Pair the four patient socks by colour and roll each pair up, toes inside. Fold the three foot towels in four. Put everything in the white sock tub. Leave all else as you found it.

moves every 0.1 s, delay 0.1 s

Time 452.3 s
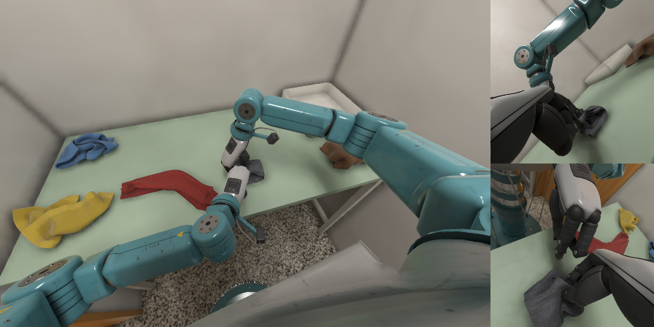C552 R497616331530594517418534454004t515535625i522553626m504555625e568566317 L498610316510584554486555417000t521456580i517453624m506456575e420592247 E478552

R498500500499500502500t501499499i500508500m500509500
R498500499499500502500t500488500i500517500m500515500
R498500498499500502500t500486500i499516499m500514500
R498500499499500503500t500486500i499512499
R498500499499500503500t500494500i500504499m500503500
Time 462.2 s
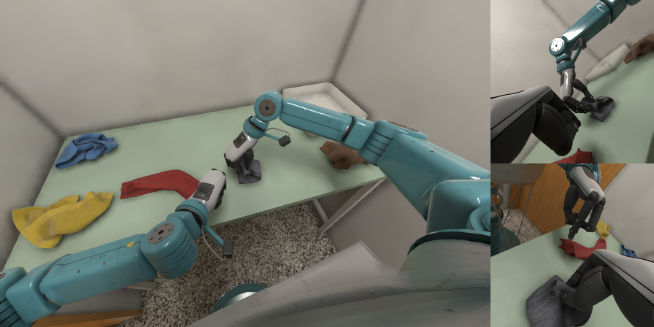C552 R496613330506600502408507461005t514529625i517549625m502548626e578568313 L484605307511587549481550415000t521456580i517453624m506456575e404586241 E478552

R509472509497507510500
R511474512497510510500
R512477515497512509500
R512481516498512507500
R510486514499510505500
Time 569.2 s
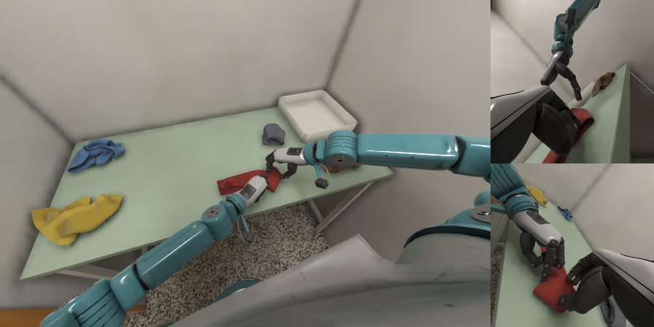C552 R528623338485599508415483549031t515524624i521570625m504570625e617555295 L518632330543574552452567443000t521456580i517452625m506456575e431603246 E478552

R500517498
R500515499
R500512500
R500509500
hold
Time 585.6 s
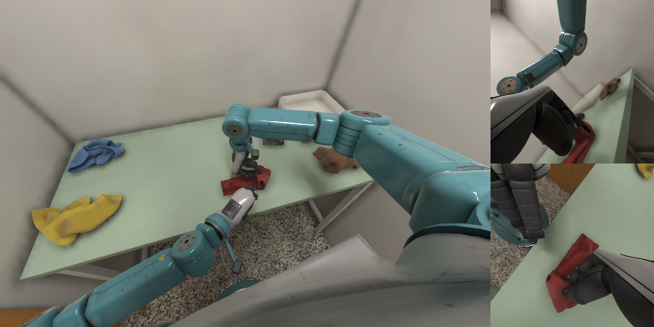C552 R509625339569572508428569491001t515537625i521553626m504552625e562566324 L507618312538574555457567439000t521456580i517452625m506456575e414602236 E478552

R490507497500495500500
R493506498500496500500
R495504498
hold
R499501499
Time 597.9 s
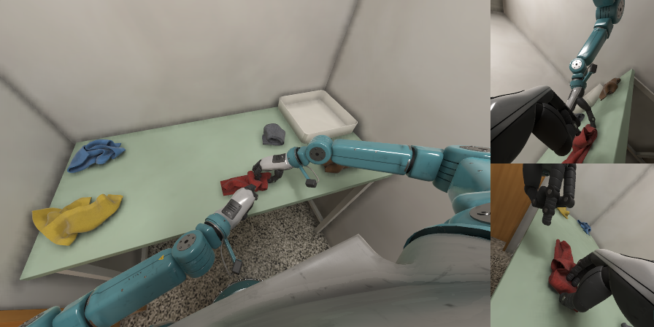C552 R518634339483598504404483522023t515528624i521567625m504566625e608568300 L507618312538574555457567439000t521456580i517452625m506456575e414602236 E478552

Rt500504500i500495500m500496500
Ri500495500m500495500
Rt500504500i500495500m500495500
Rt500504500i500494500m500495500
Rt500504500i500494500m500495500
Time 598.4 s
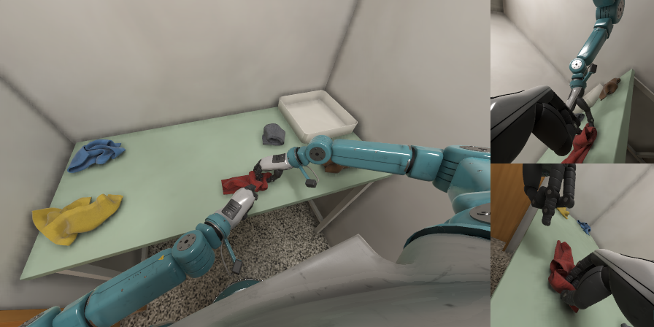C552 R517633339483598504404482522013t515533624i521562626m504560625e608568300 L507618312538574555457567439000t521456580i517452625m506456575e414602236 E478552

R501503500t500504500i500493500m500495500
R501503500t500504500i500492499m500494500
Rt500505500i500491499m500494500
R501502500t500506500i500497499m500493499
Rt500504499i500495499m500497499
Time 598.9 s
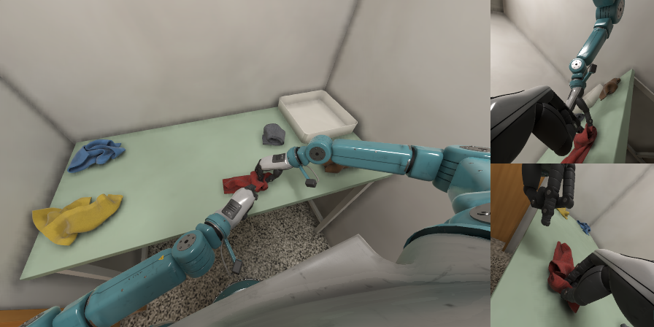C552 R517633339483598504404482522005t515535625i522555627m504554627e608568300 L507618312538574555457567439000t521456580i517452625m506456575e414602236 E478552

Rt501513496i499490497m500494497
Rt501520493i498484495m501491496
Rt502525491i498482493m501490495
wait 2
Ri498484493m501490495
R501502500
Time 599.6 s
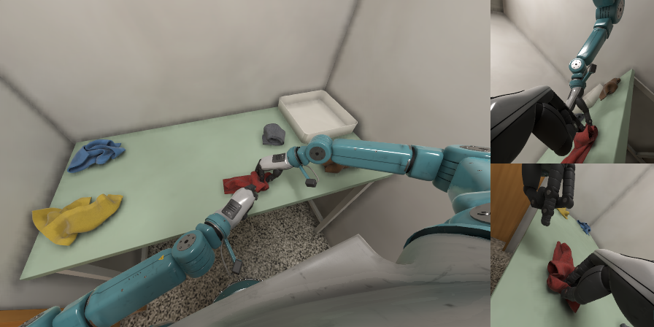C552 R517633339483598504404482522002t515535626i523552626m504553626e608568300 L507618312538574555457567439000t521456580i517452625m506456575e414602236 E478552

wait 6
R501503499
hold
hold
hold
R501499501500498498500
R503498501499497496500
R505496503499495495500
R507495505499493494500
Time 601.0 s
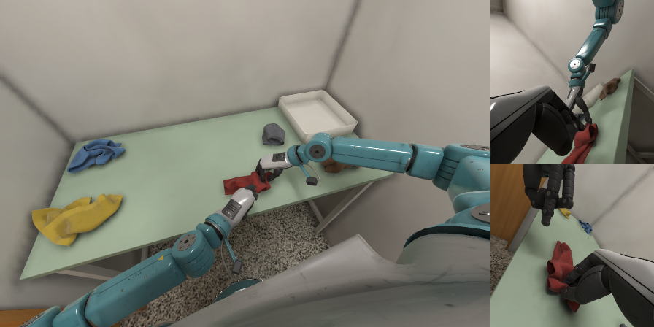C552 R518633339486599503403485520002t515535626i524551626m505553626e608568301 L507618312538574555457567439000t521456580i517452625m506456575e414602236 E478552

R511495508499493494500
R515496511500493495500
R520498514500493496500
R523498516500494496500
R524499517499495497500
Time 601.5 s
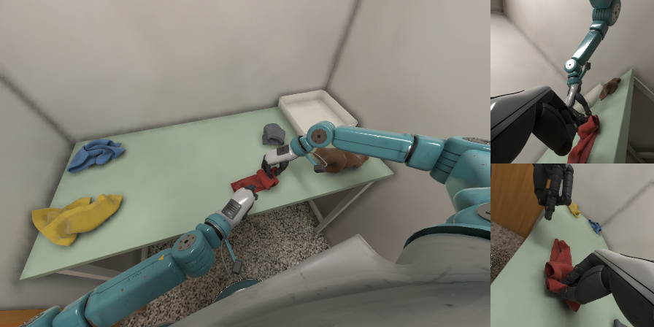C552 R525631344495600501400495508002t515535626i524551626m505553626e607565303 L507618312538574555457567439000t521456580i517452625m506456575e414602236 E478552

R525499517500495497500
R525499517500495497500
R525499516500496497500
R525500515500496498500
R524500515500497498500
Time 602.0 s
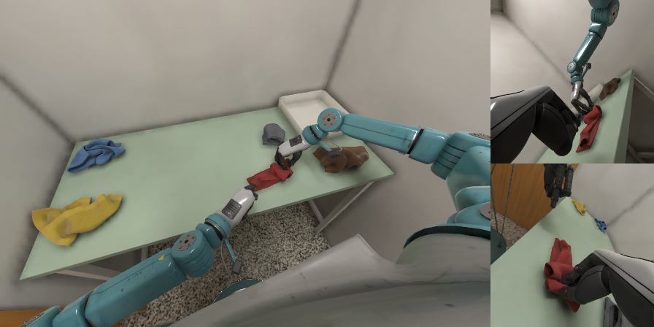C552 R539630352500600500400500499002t516535626i524551626m505553626e608564304 L507618312538574555457567439000t521456580i517452625m506456575e414602236 E478552

R523500514500497498500
R523500513500497498500
R524500514500497498500
R524500513
R522501512500498499500
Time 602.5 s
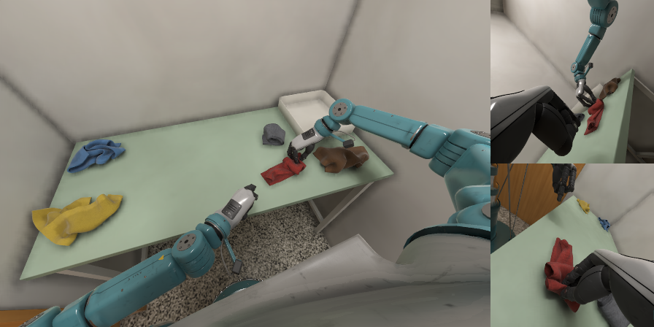C552 R551630360503600500400503494002t516535626i524551626m505552626e607563305 L507618312538574555457567439000t521456580i517452625m506456575e414602236 E478552

R520501511
R515500508500499499500
R510499506
R505500503
hold
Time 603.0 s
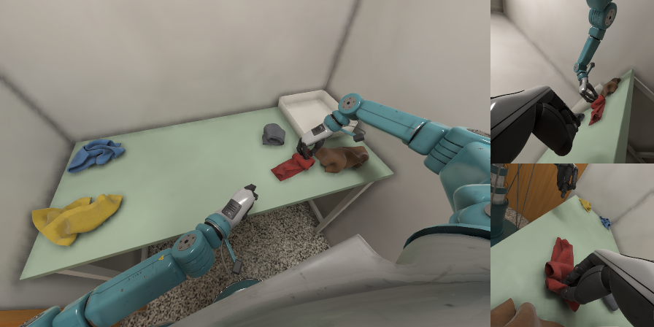C552 R561630365504600500400504491002t516535626i524551626m505552626e605564306 L507618312538574555457567439000t521456580i517452625m506456575e414602236 E478552

hold
hold
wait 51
R500498500501499498500
R499495500501498496500
R498492499501496493500
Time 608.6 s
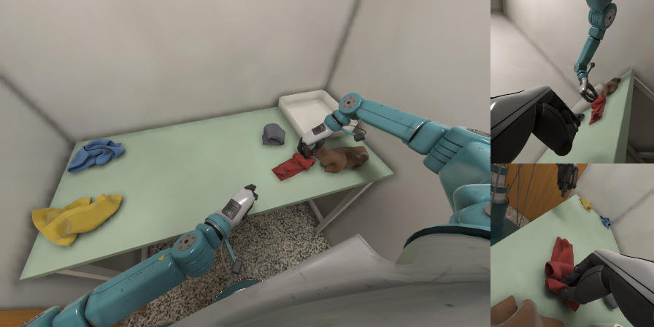C552 R561630365505600501401505491002t516535626i524551626m505552626e605563306 L507618312538574555457567439000t521456580i517452625m506456575e414602236 E478552

R497490498501495491500
R496489498502494489500e498490506
R494490497502494488500
R492491495502494487500
R491492494502493487500
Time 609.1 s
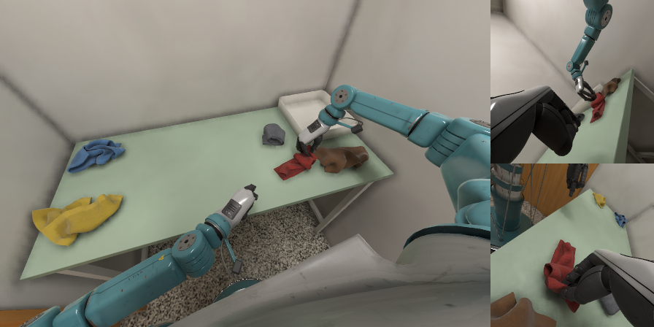C552 R560625364521598504404522483001t516535626i524550626m505552626e605560308 L507618312538574555457567440000t521456580i517452625m506456575e414602236 E478552

R489492494503493487500
R487493494504494487500
R486495493504494487500
R486496493503495488500
R486498492503495489500
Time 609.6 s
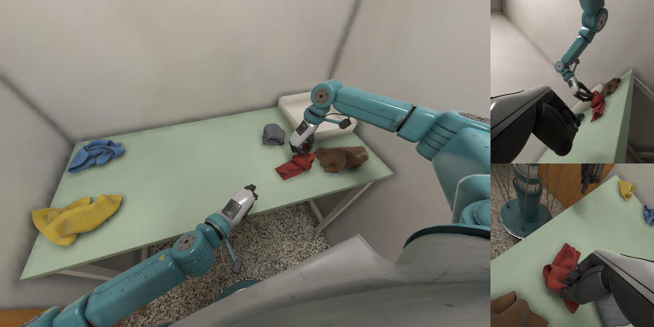C552 R555621361543589514415545474001t516534626i524550626m505552626e601559312 L507618312538574555457567439000t521456580i517452625m506456575e414602236 E478552

R486500492503496489500
R485502491504496489500
R485504491504497490500
R485504491503497491500
R485505491503497492500
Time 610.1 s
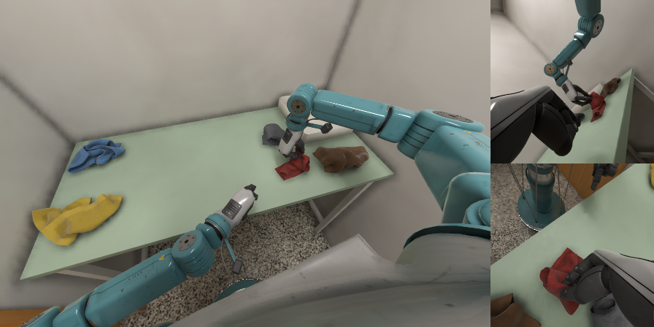C552 R548621357558578523427563472001t516534626i524550626m505551626e594561316 L507618312538574555457567439000t521456580i517452625m506456575e414602236 E478552

R485505492502498495500
R485505492501498497500
R487505492
R487506492500499500500
R488507493
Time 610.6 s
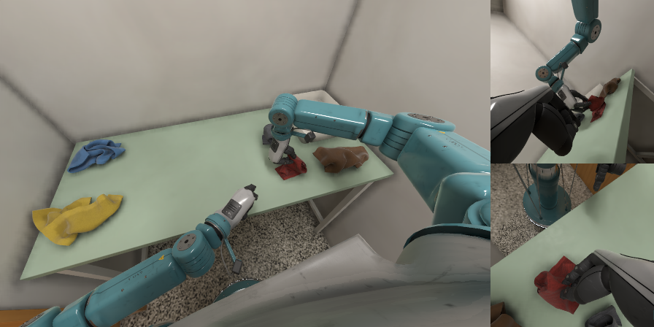C552 R540623353564572528434570472001t516534626i524550626m505551626e587564318 L507618312538574555457567439000t521456580i517452625m506456575e414602236 E478552

R490507494500499500500
R493506496
R495504497
R497502499
R499501500
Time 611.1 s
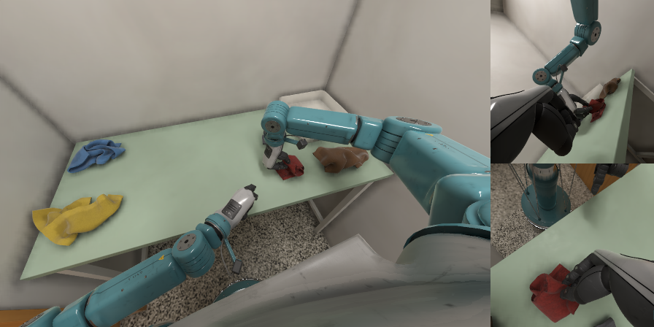C552 R536626350564572528434570471001t516534626i524550626m505551626e584567319 L507618312538574555457567439000t521456580i517452625m506456575e414602236 E478552

hold
hold
R500500499500497500500
R499499499500494501500
R498499498499490501500
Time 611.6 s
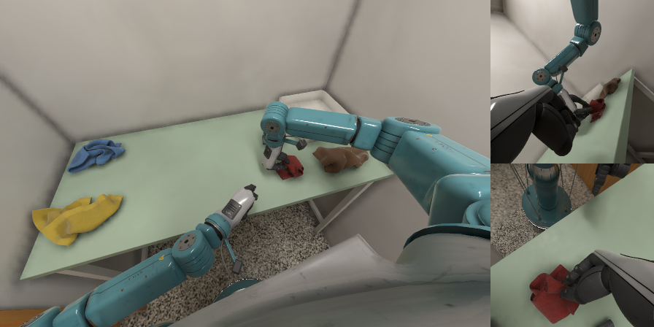C552 R535627350563572530435570469001t516534626i524550626m505551626e584567319 L507618312538574555457567439000t521456580i517452625m506456575e414602236 E478552

R498498497498488502500
R498498497498488503500
R498499498497490504500
R498500498496493505500
R499500499496497506500
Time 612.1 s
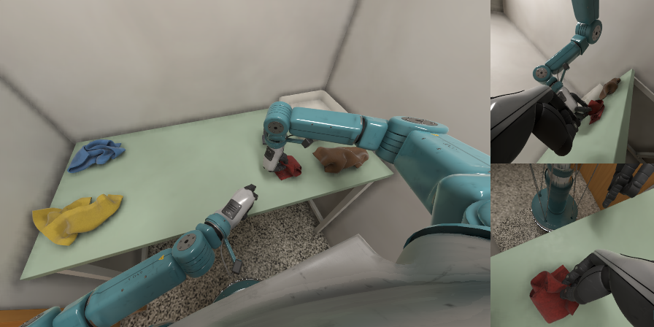C552 R534626349552576538439565455001t516534626i524550626m505551626e586566318 L507618312538574555457567439000t521456580i517452625m506456575e414602236 E478552

R499500500494499508500t501526490
R499501500493500509500
R500502500492500510500
R501502501492500510500e509497497
R500502501494500508500
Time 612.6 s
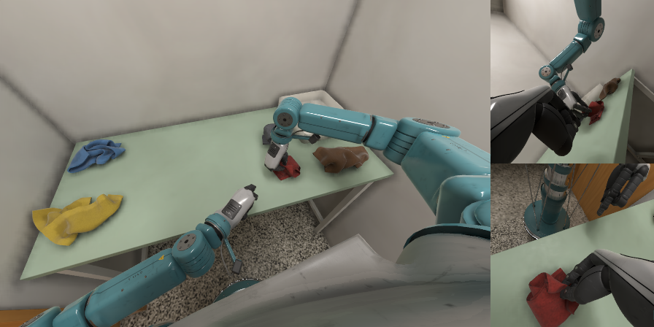C552 R533627349539587530431549447001t516534626i524550626m505551626e590566316 L507618312538574555457567439000t521456580i517452625m506456575e414602236 E478552

R500501501496500506500
R500501500498500504500
hold
hold
hold
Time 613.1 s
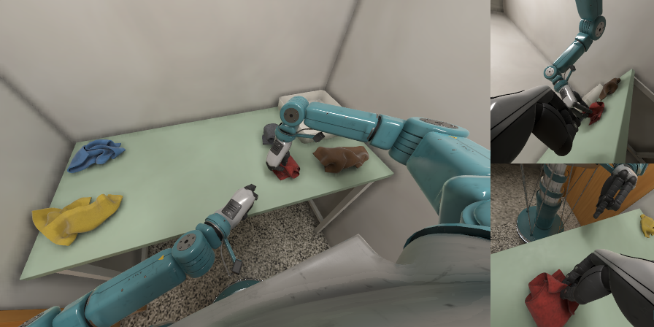C552 R533627349532591525427540445001t516534626i524550626m505552626e592565315 L507618312538574555457567439000t521456580i517452625m506456575e414602236 E478552

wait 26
R499500499t501523491i496489495m500494496
R498500499t500510496i497500499m499504499
R498500499499500499500t499494498i500517501m499514499
R498500499t500488499i499519500m500515499
R498500498t500485500i499517499m500515500
R498500498t500492500i499507499m500508501
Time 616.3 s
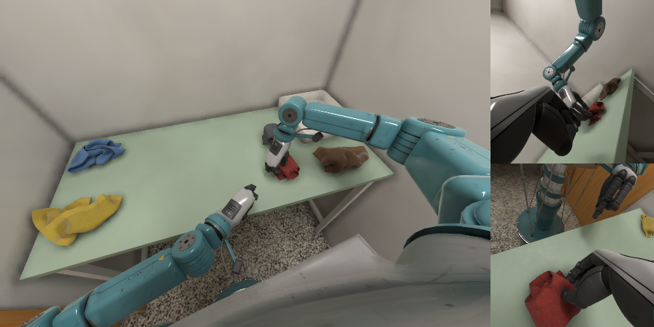C552 R532627348533591524427541445018t515531624i522564626m504563625e591565316 L507618312538574555457567439000t521456580i517452625m506456575e414602236 E478552

R498500498m500503501
R497500499i500499500
R497500499
R498500499500501500500
R499500499
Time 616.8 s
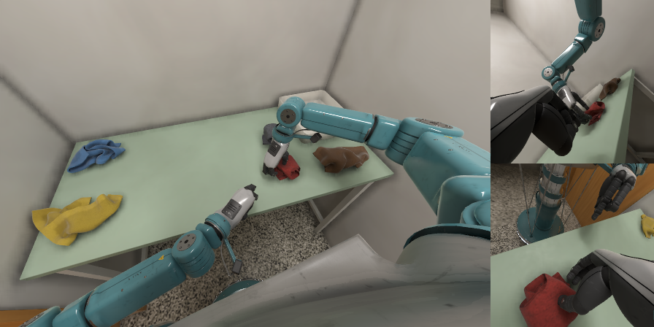C552 R531627347533591524427541445033t515523624i521571625m504571626e591566316 L507618312538574555457567439000t521456580i517452625m506456575e414602236 E478552

R498500499
hold
hold
hold
hold
R500496500
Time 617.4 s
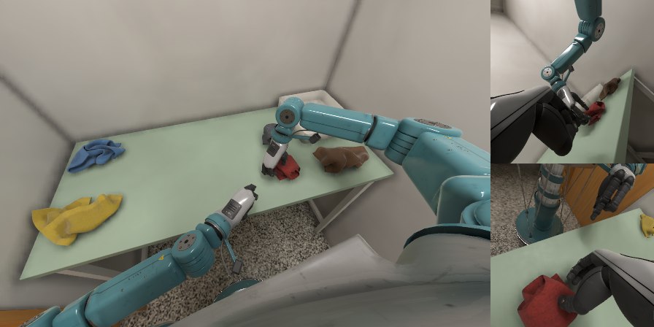C552 R530627347533591524427541445033t515523624i521570625m504571626e590566316 L507618312538574555457567439000t521456580i517452625m506456575e414602236 E478552

R500492499499500501500
R500488500498501503500
R500485500497502504500
R500483500497503504500
R501484500498504505500
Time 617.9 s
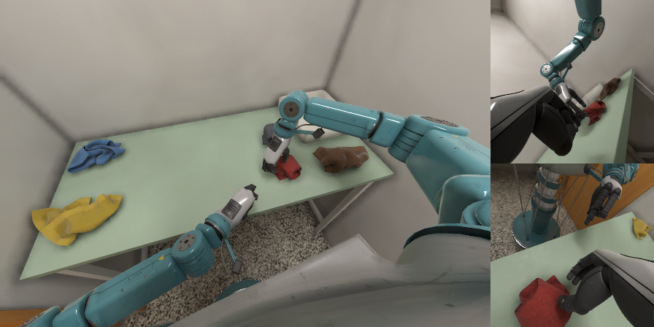C552 R530622347529593521424536445033t515523624i521570625m504571626e592564316 L507618312538574555457567439000t521456580i517452625m506456575e414602236 E478552

R502486501498505506500
R503487502498506506500
R503488503498507506500
R504489503498508506500
R505489503498508507500
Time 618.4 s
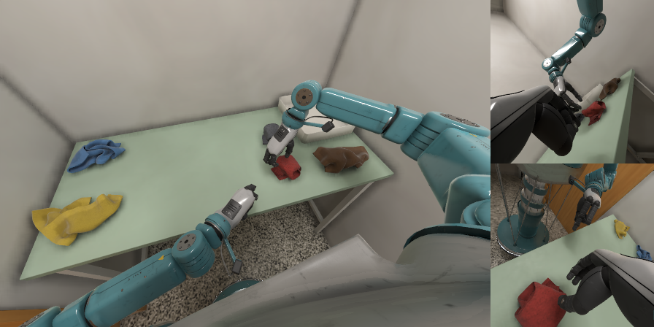C552 R531615347521597515416526453033t515523624i521570625m504571626e596561314 L507618312539574555457567439000t521456580i517452625m506456575e414602236 E478552

R506489503498509507500
R507490504497511507500
R508491504497512508500
R509492505497513508500
R510493505497514508500
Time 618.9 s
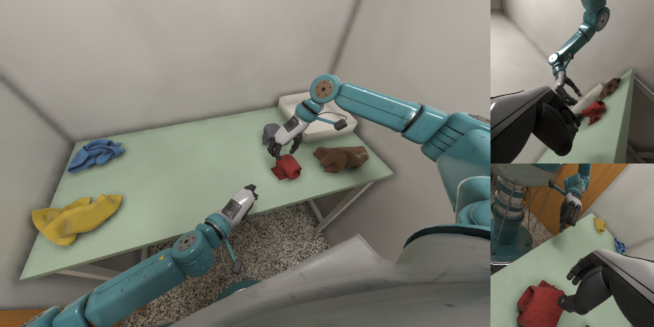C552 R534610349510599507406512469033t515523624i521570625m504571626e603559310 L507618312539574555457567439000t521456580i517452625m506456575e414602236 E478552

R510494506497515508500
R511495506498515508500
R511497506498515508500
R510498506498514507500
R508499505498511506500
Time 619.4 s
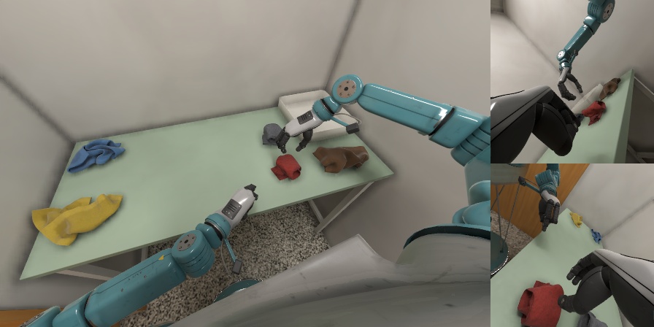C552 R539607352497600502400497495033t515523624i521570625m504571626e611555303 L507618312539574555457567439000t521456580i517452625m506456575e414602236 E478552

R506499503499508504500
R503500502499504502500
hold
R500501500500500500500
hold
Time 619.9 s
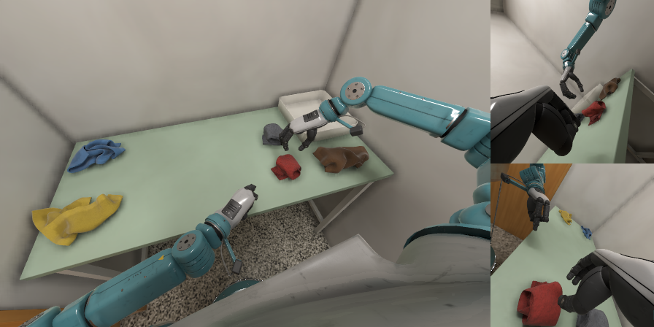C552 R541607353492600500400492505033t515523624i521570625m504571626e614554301 L507618312538574555457567439000t521456580i517452625m506456575e414602236 E478552

hold
R504500500500502500500
R509500502500505500500
R516499503500509499500
R520499504499512498500
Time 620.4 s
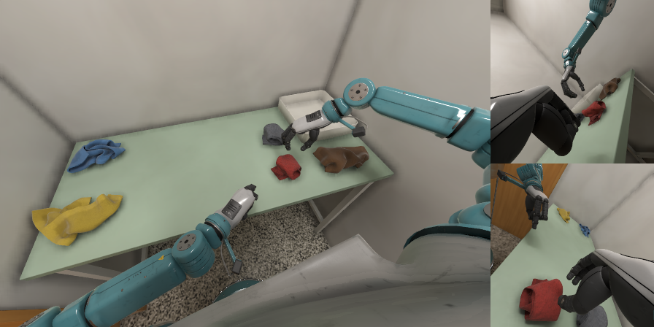C552 R543607353492600501401492510033t515523624i521570625m504571626e615553299 L507618312539574555457567439000t521456580i517452625m506456575e414602236 E478552

R524500505499514498500
R527501506499515498500
R528500506500515498500
R528500506500515498500
R528500506499515498500
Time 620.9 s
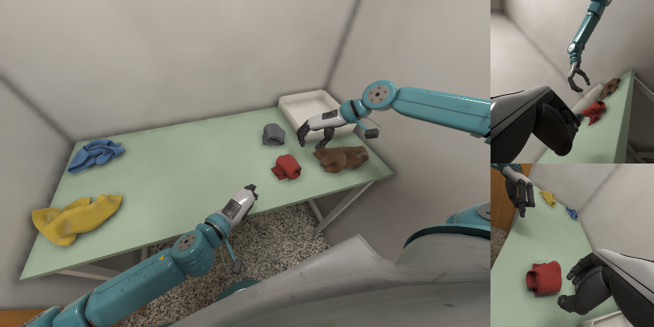C552 R557607356496600501407495536033t515523624i521570625m504571626e621545293 L507618312539574555457567439000t521456580i517452625m506456575e414602236 E478552

R528500506499515498500
R526500506500515498500
R523500505500513498500
R517500504499510498500
R512500503499507499500
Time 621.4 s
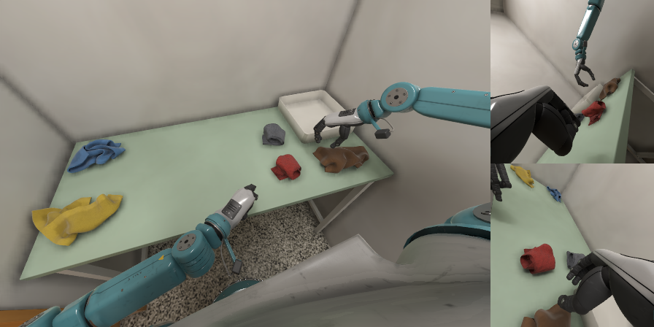C552 R570607359499600500419499558033t515523624i521570625m504571626e624537288 L507618312538574555457567439000t521456580i517452625m506456575e414602236 E478552

R507500502
hold
hold
hold
R499502501500498500500
R499504503500495500500
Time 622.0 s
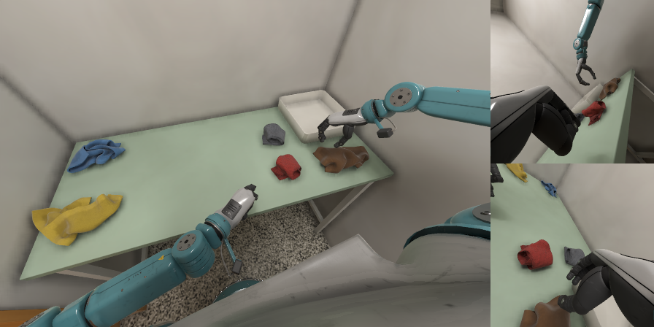C552 R573607360500600500421500562033t515523624i521570625m504571626e625536287 L507618312538574555457567439000t521456580i517452625m506456575e414602236 E478552

R500507506500491500500
R500509507500488500500
R500511508500485499500
R500512509500484499500
R500513510500484500500
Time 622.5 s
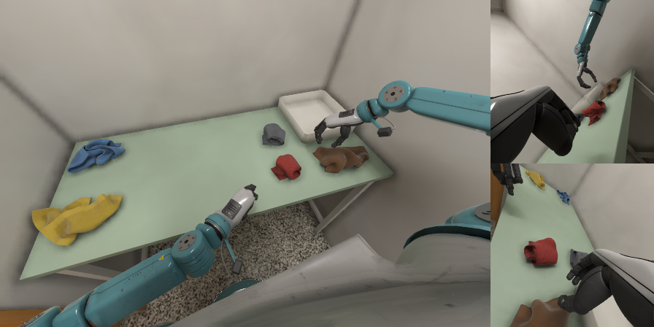C552 R573611363500600500410500544033t515523624i521570625m504571626e622543291 L507618312538574555457567439000t521456580i517452625m506456575e414602236 E478552

R500513510500484500500e486519517
R499513510500483500500
R499512510501483499500
R499512509500485499500
R500510508500487499500
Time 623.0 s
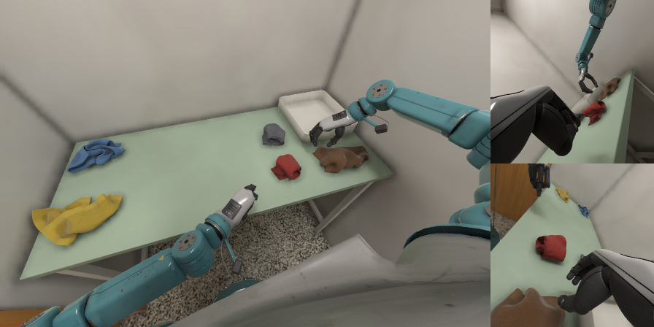C552 R572618368500600500401500516033t515523624i521570625m504571626e614554300 L507618312538574555457567439000t521456580i517452625m506456575e414602236 E478552

R500508506500490500500
R500506504500493500500
hold
hold
hold
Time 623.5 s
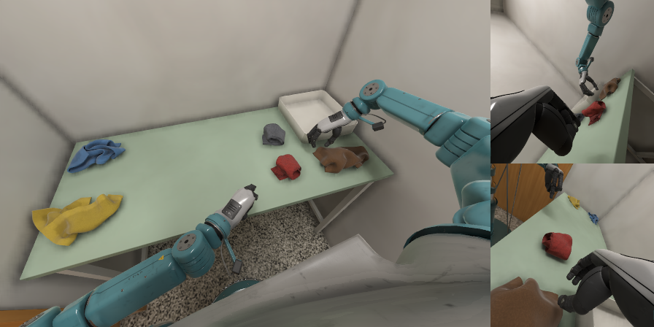C552 R572621371500600500400500502033t515523624i521570625m504571626e608559306 L507618312538574555457567439000t521456580i517452625m506456575e414602236 E478552

R500502500500498500500t500502500i500497500m500497500
R501505500500496500500i500498500m500499500
R501508500500494500500t500508499i500495499m500497499
R502510500500493500500t500499500i500499500m500499500
R502512500500493500500t500505499i500496499m500497499
R501514501500493500500t500499500i500501500m500499500
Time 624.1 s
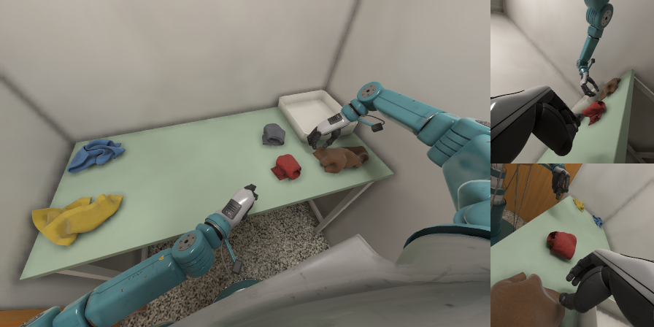C552 R573624371500600500400500494025t515527624i521566625m504568625e605560308 L507618312538574555457567439000t521456580i517452625m506456575e414602236 E478552

R501514500500494500500t500504500i500498500m500499500
R501514500500496500500t501510498i500494499m500497499
R501513500500497499500t500498501i500501501m500501501
R500512500m500501501
R500509500500499500500i500505501
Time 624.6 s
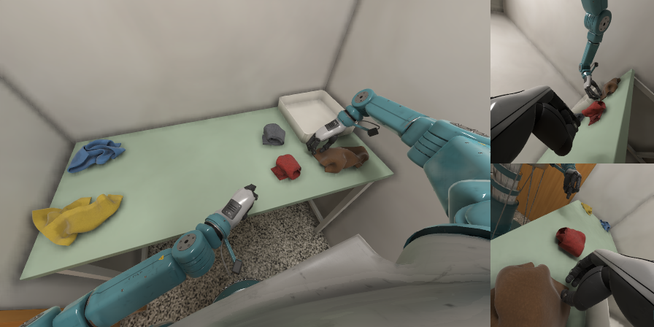C552 R573631371500600500401500485016t516533623i521563625m504565625e599564311 L507618312538574555457567439000t521456580i517452625m506456575e414602236 E478552

R500506500m500501500
R501503500
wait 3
R500501500
hold
R500502500
hold
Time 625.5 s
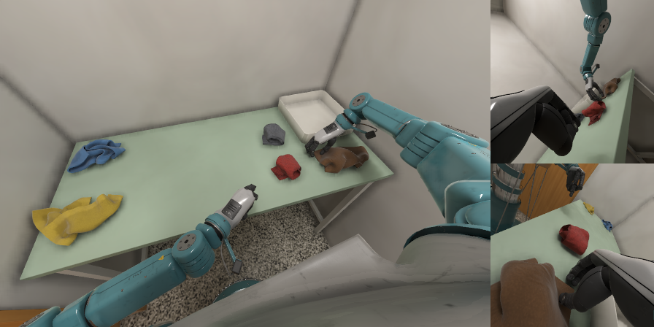C552 R573634371500600500401500484026t515527624i521567626m504568626e598565312 L507618312538574555457567439000t521456580i517452625m506456575e414602236 E478552

hold
R500502500
Rt499498500
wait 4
Rt500503501i500494500m500494500
Rt500504501
Rt500505500i500494500m500494500
Rt500507500i500494500m500494500
Ri500494500m500494500
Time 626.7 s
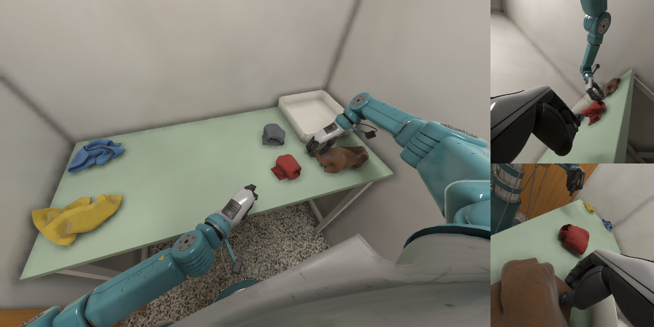C552 R574634371500600500401500484017t515529625i521561626m504561626e598565312 L507618312538574555457567439000t521456580i517452625m506456575e414602236 E478552

Rt500506500i500494500m500494500
Rt500507499i500493499m500494499
Rt500508499i500493499m500494499
Rt500503499i500493499m500494499
R500502500i500494499m500494500
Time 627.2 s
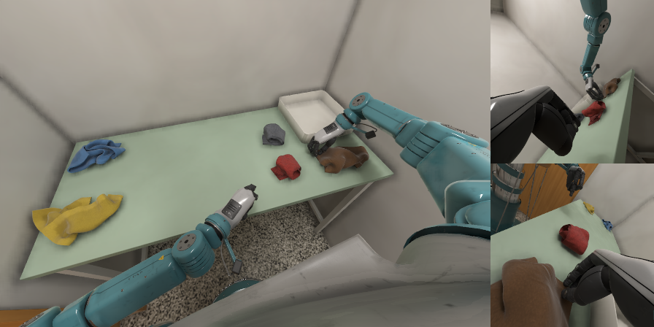C552 R574634371500600500401500484002t515536625i521553626m504553626e598565312 L507618312538574555457567439000t521456580i517452625m506456575e414602236 E478552

Ri500495498m500494499
Rt501511497i499495498m501498498
Rt502519494i499492496m501496496
Rt502524492i499489495m501494496
hold
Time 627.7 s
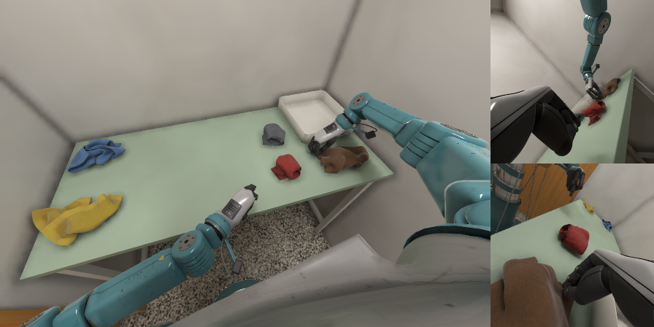C552 R574634371500600500401500484000t515540624i521547624m504550625e597565312 L507618312538574555457567439000t521456580i517452625m506456575e414602236 E478552

hold
R499502500
hold
R500502500
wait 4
R500503499
hold
hold
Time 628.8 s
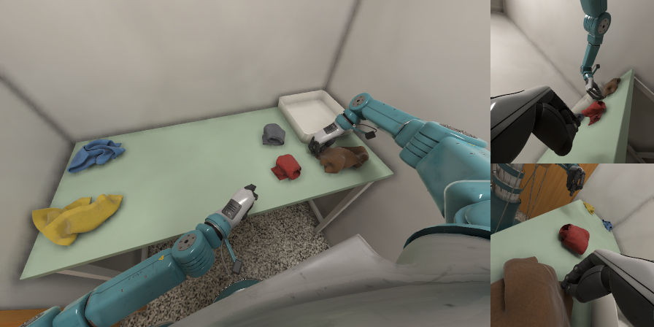C552 R574635371500600500401500484000t514545623i524546624m505548624e597566312 L507618312538574555457567439000t521456580i517452625m506456575e414602236 E478552

R500499500
R500496499
R500492499500501500500
R500488498
R500484498500501500500
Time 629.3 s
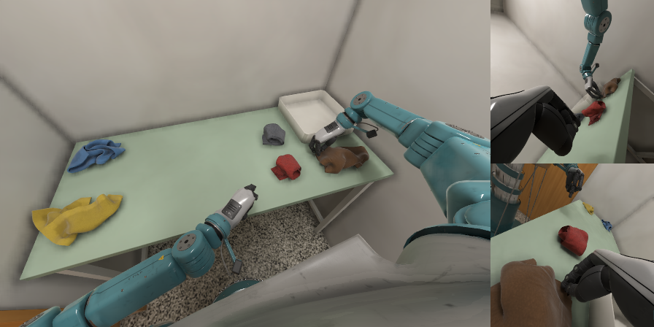C552 R574632370500600500401500485000t514546622i524546624m505548624e599565311 L507618312538574555457567439000t521456580i517452625m506456575e414602236 E478552

R500482498500501500500
R500482498500501500500
R501483498500501500500i495491496
R501484498500501501500
R500485499500501501500
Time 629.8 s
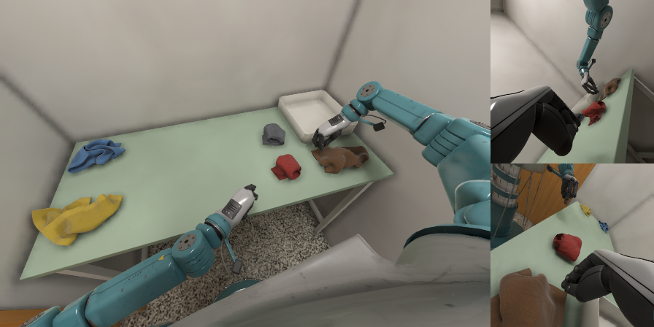C552 R574623369501600500401501486000t514546622i522548625m504549625e604561308 L507618312538574555457567439000t521456580i517452625m506456575e414602236 E478552

R500489499500501500500
R500492499
R500496500t504510496i500491496m500496498
Rt503502499i501496499m499499500
Rt502496500i501500500m499501500
